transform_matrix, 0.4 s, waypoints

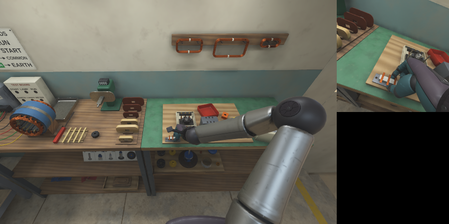R 547 153 31, 4 34 -94, 100 0 4, 3, tips 15 33 124, 16 58 125, 6 45 63, -10 43 56, -22 42 51. Camera 25 158 731, 72 4 -69, 6 -100 0
matrix: -0.012 0.999 0.038 0.547 0.942 -0.001 0.337 0.153 0.337 0.040 -0.941 0.031; gripper: 0.003; thumb: 0.015 0.033 0.124; index: 0.016 0.058 0.125; middle: 0.006 0.045 0.063; ring: -0.010 0.043 0.056; little: -0.022 0.042 0.051

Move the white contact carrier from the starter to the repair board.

matrix: -0.011 0.999 0.038 0.547 0.942 -0.002 0.337 0.153 0.337 0.040 -0.941 0.030; gripper: 0.005; thumb: 0.015 0.031 0.124; index: 0.016 0.060 0.125; little: -0.021 0.042 0.052
